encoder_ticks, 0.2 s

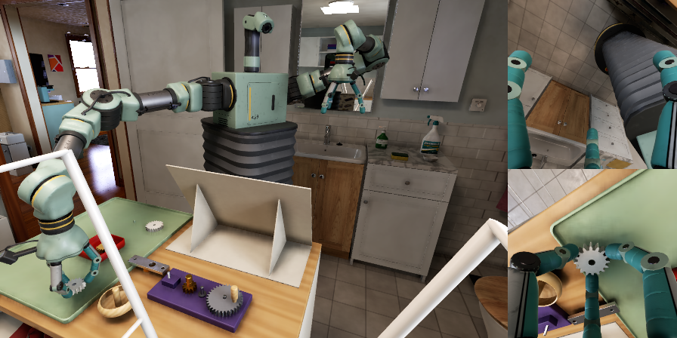R joints 84 85 -118 59 -91 72 -22, 296 -734 55, 0 0 -100, -87 49 0, 39, tips 0 -27 146, 23 13 147, -25 14 146. L joints 119 36 -85 120 -99 119 -44, 359 134 405, 0 0 -100, 0 -100 0, 142, tips 0 82 147, 71 -41 147, -71 -41 147. Torso joints 475. Base. Camera 942 -725 526, -73 59 -34, 62 78 2
3007,3017,700,2717,1011,2864,1799,39,0,-27,146,23,13,147,-25,14,146,3402,2460,1080,3410,919,3407,1546,142,0,82,147,71,-41,147,-71,-41,147,475,0,0,2048

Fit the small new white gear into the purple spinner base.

3080,3053,742,2782,892,2965,1800,24,0,-22,145,15,8,143,-17,11,144,3402,2461,1080,3411,919,3407,1546,142,0,82,147,71,-41,147,-71,-41,147,475,0,0,2048
